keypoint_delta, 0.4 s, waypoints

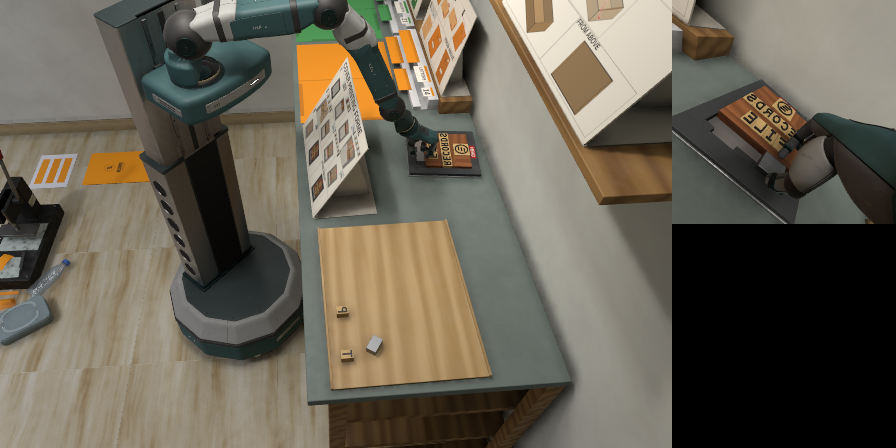R 278 1129 1215, 0 100 7, 100 0 0, 16, tips 16 24 124, 16 66 125, 7 45 63. Base. Camera 1172, 0 77 63, 100 0 0

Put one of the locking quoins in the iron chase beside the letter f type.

R500498499496500502504500502t500499500i499506501m500500501 B500500501
